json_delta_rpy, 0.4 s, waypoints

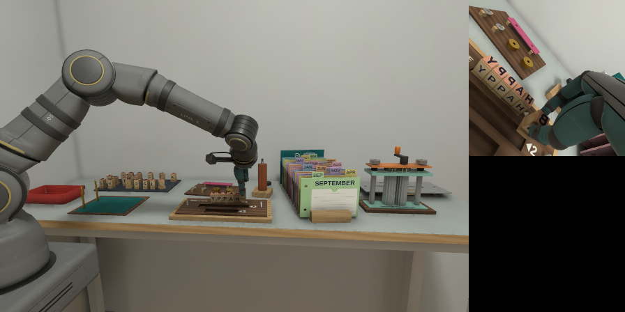R 375 -410 66, 13 0 -99, 99 1 13, 5, tips 12 27 104, 13 54 105, 6 37 54. Base. Camera -308 -474 292, 98 12 -18, 12 -99 -2

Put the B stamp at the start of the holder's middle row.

{"arm": {"position": {"x": -3.1, "y": -4.2, "z": -12.9}, "rotation": {"roll": -0.1, "pitch": -2.9, "yaw": -0.6}, "grip": 0.00, "thumb": {"thumb_x": 1.4, "thumb_y": 7.4, "thumb_z": -2.5}, "index": {"index_x": 1.0, "index_y": -7.1, "index_z": -1.8}, "middle": {"middle_x": -0.1, "middle_y": 0.0, "middle_z": 0.6}}, "base": {"forward": -0.1, "left": -0.1, "turn_left": 0.0}}
